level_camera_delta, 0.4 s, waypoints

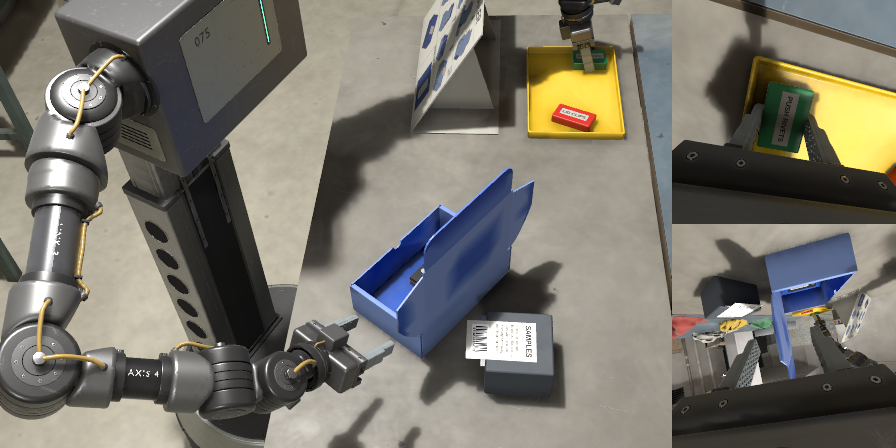R -65 1080 723, 61 47 64, -72 0 69, 65. L 453 1239 1556, 27 96 -4, -12 0 -99, 50. Base. Camera 1259, -8 75 66, 99 11 0

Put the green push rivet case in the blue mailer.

R500500500 L500489500500500500497 B500500500
